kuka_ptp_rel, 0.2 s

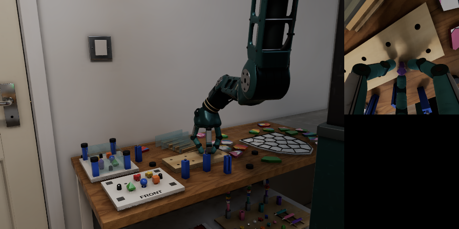R joints 32 1 87 34 -65 119, 401 -133 42, 0 0 -100, -94 -35 0, 26, tips 0 -21 152, 19 11 153, -18 11 152. Torso joints 806. Base. Camera -234 516 381, 77 -60 -22, -62 -78 -3

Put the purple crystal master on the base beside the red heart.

PTP_REL {A1 -0.02, A2 0.04, A3 -0.07, A4 -0.01, A5 0.02, A6 0.01}
GRIP(24.1)
SET_thumb({thumb_x 0.0, thumb_y 1.6, thumb_z 0.0})
SET_index({index_x -2.1, index_y -1.5, index_z 0.0})
SET_middle({middle_x 1.4, middle_y -0.9, middle_z 0.1})
